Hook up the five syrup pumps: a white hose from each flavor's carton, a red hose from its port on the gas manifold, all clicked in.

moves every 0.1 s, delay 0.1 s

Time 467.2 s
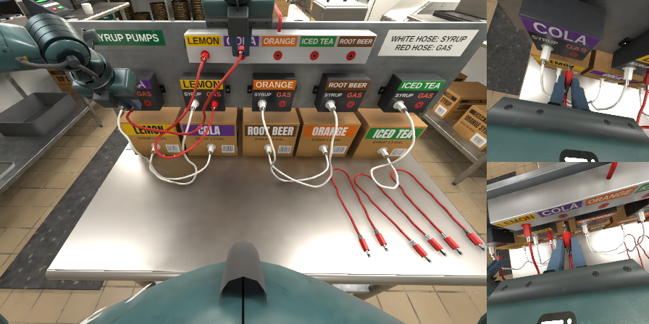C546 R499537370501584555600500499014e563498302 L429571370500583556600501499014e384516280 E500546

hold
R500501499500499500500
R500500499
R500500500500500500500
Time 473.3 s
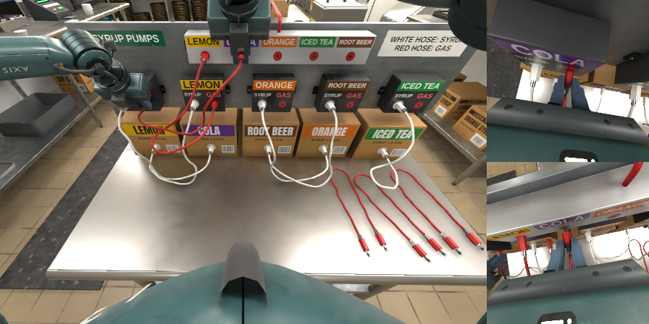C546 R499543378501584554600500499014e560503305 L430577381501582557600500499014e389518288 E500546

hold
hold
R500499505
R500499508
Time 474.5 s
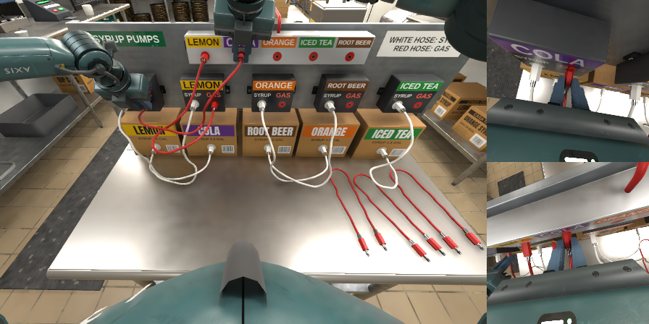C546 R499543381486583553599517499014e565506307 L429577382501582557600500499014e389518289 E500546

R500499512504500505500
R500499512504500490500
R499499512504500483500
R499499512504500483500
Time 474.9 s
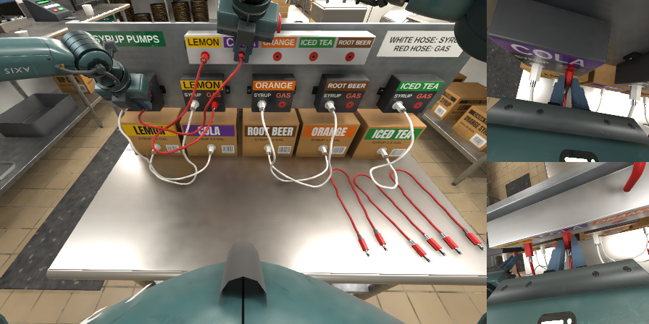C546 R499543382493584554600509499014e562505307 L430577382501582557600500499014e389518289 E500546

R499499512504500490500
hold
hold
R500499513504499508500
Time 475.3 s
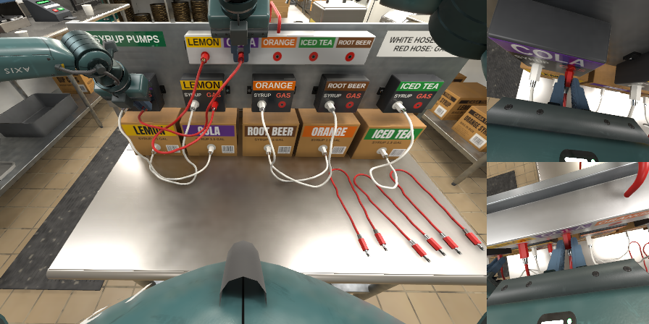C546 R499543382501584554600499498014e557505307 L429577382501582557600500499014e389518289 E500546

R500499514504499516500
R500499514504500520500
R500500513504500517500
R500500513505501505500
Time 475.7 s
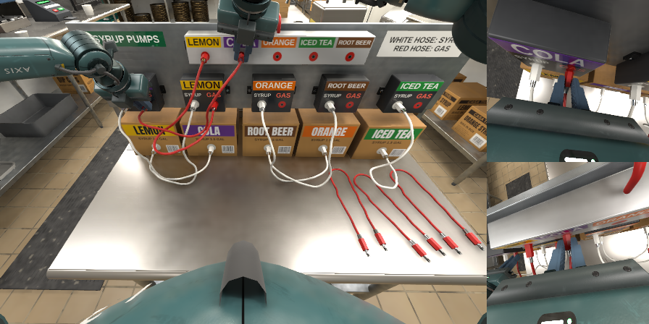C546 R499542382482582553597522499013e568507307 L429577382501582557600500499014e389518289 E500546

R500500513504501491500
R500500513504500483500
R500500512504500484500
R500500507503500490500
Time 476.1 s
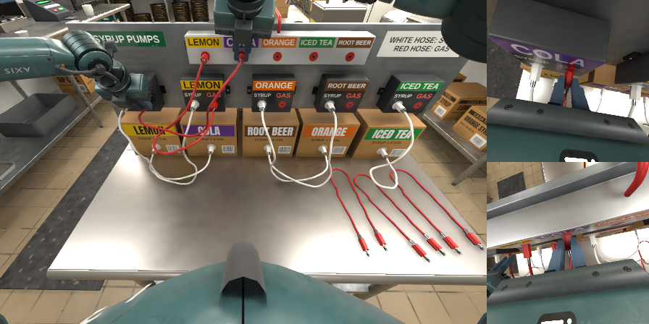C546 R499542382498585553600503499013e559505307 L430577382501582557600500499014e389518289 E500546

R500501502502500497500
R500501499
R500501497501500500500
L500500499
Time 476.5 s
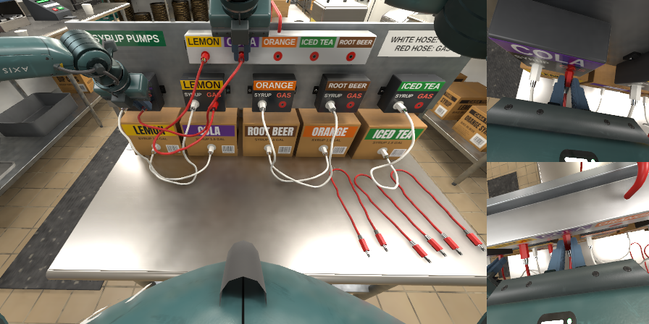C546 R500542381500584555600500499013e559504306 L430577381501582557600500498014e389518287 E500546

R499501497
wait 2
R500500503500500500500
R500499509501500501500
R500498513502500508500
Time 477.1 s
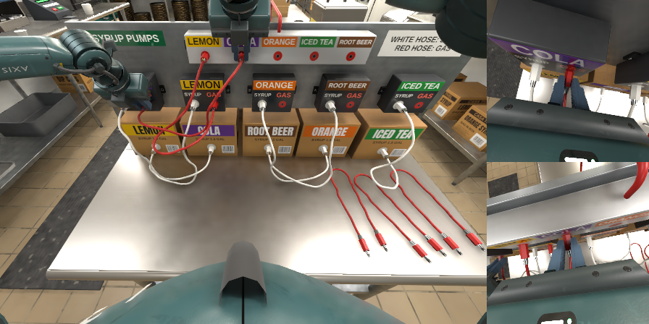C546 R499542382501584555600500499013e558505306 L430577381501582557600500499014e389518288 E500546

R501499515503500515500
R501499516504500520500
R501499516504500518500
R501499516505501505500
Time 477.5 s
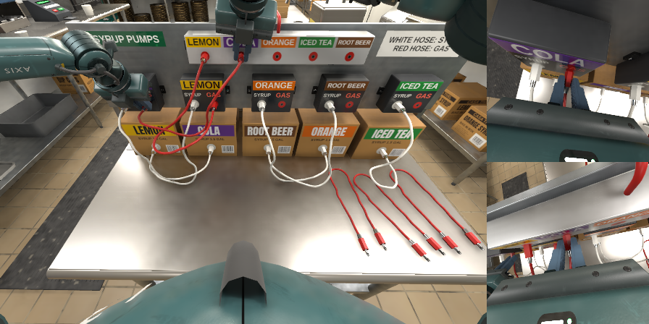C546 R499542382486584553599517499013e565507308 L429577382501582557600500499014e389518289 E500546

R500499516505501491500
R500499516505501484500
R500499516505500485500
R500499516505500498500e493497499
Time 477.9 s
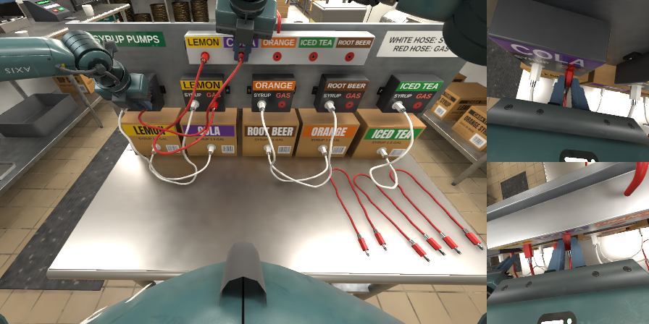C546 R499542382495585553600506499013e558506307 L429577382501582557600500499014e389518289 E500546

R500499516505500509500
R500499516505500503500
R500498514505500492500
R500499509504500492500
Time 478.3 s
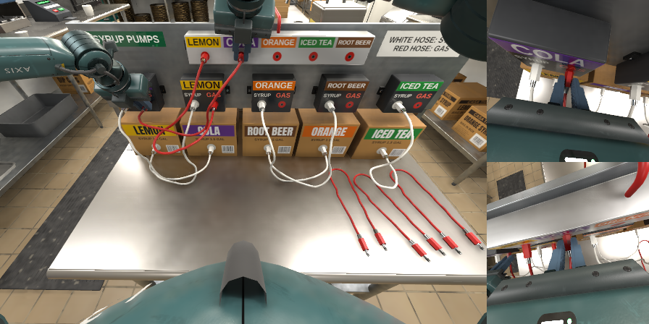C546 R499542382496585553600505499013e557505307 L429577382500582557600500499014e389518289 E500546

R500500504503500497500
R500500500
R499500498502500500500
R499500498
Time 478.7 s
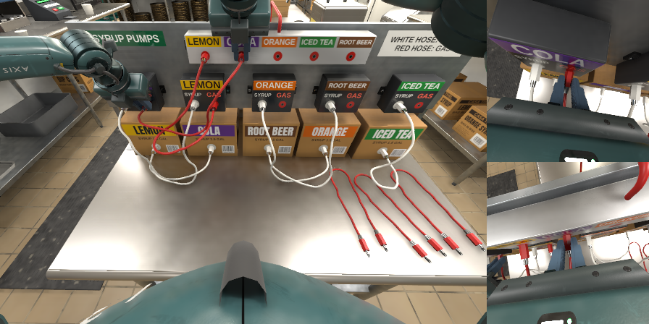C546 R500542381501584554600500499013e558504306 L430577381501583556600500498014e389518288 E500546

hold
hold
R500500498500500500518 L500500499499500500516
hold
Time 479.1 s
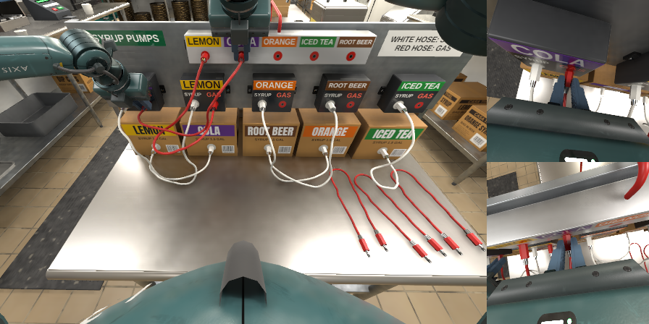C546 R499542381501584555600500499013e558504306 L430577381501583556600500499016e389518288 E500546

hold
R500499499
hold
hold
hold
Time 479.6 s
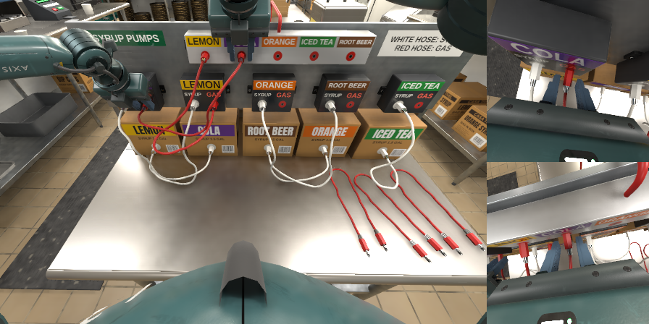C546 R499542381501584554600500499031e558503306 L430577381501583556600500498030e389518288 E500546

hold
R500497498 L500497498
R500492495 L500493495
R502484489499500500500 L499484488500499500500
R506477482499501500500 L497474479498497500500
